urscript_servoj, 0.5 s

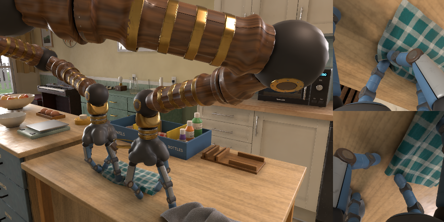R joints 57 81 -122 132 61 -74 95, 444 -208 18, 0 0 -100, 97 -23 0, 46, tips 0 -35 178, 116 0 177, 0 31 178, -116 0 177. L joints 32 78 -117 124 65 -75 -90, 451 43 18, 0 0 -100, 99 -15 0, 1, tips 0 10 178, 116 0 177, -1 -11 177, -115 0 177. Torso joints 413. Base. Camera -70 -678 437, 77 60 -23, 61 -79 0
servoj([0.9922, 1.4087, -2.1253, 2.3034, 1.0579, -1.2903, 1.6623]) # right
rq_move(195) # right
set_thumb([0.000, -0.035, 0.178]) # right
set_index([0.116, 0.000, 0.177]) # right
set_middle([0.000, 0.031, 0.178]) # right
set_ring([-0.116, 0.000, 0.177]) # right
servoj([0.5628, 1.3685, -2.0371, 2.1727, 1.1261, -1.3157, -1.5745]) # left
rq_move(254) # left
set_thumb([0.000, 0.010, 0.178]) # left
set_index([0.116, 0.000, 0.177]) # left
set_middle([-0.001, -0.011, 0.177]) # left
set_ring([-0.115, 0.000, 0.177]) # left
set_torso([0.413])
set_base([0.000, 0.000, 0.0000])

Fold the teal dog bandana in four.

rq_move(193) # right
set_thumb([0.000, -0.035, 0.179]) # right
set_middle([0.000, 0.032, 0.178]) # right
servoj([0.5628, 1.3679, -2.0379, 2.1720, 1.1249, -1.3153, -1.5745]) # left
rq_move(214) # left
set_thumb([0.000, 0.030, 0.178]) # left
set_middle([0.000, -0.023, 0.178]) # left
set_ring([-0.116, 0.000, 0.177]) # left
set_base([0.000, 0.000, 0.0003])
